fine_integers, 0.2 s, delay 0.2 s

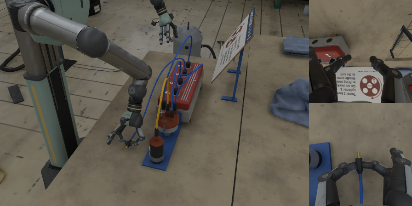R 489 -317 825, -4 -50 -87, -100 7 1, 9, tips 0 -17 128, 23 78 145, 0 10 130, -23 100 132. L 492 421 1002, 46 -10 -88, 21 98 0, 45, tips 0 32 145, 23 -103 129, 0 -31 146, -23 -100 131. Base. Camera 865 -1123 1682, -25 77 -59, 95 30 -1
48874,-31742,82521,18556,-19785,4875,872,0,-1658,12820,2303,7795,14546,0,984,13049,-2303,10000,13157,49229,42088,100231,2838,26321,-733,4536,0,3244,14474,2303,-10259,12908,0,-3063,14648,-2303,-10025,13131,0,0,0

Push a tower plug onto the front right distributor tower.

45225,-30325,89809,18829,-23088,3591,0,0,-260,11921,2303,7646,14546,0,-1268,11401,-2303,8938,13929,49102,42059,100284,2836,26317,-730,4562,0,3250,14466,2303,-10263,12903,0,-3026,14654,-2303,-10331,12828,7,-3,-2
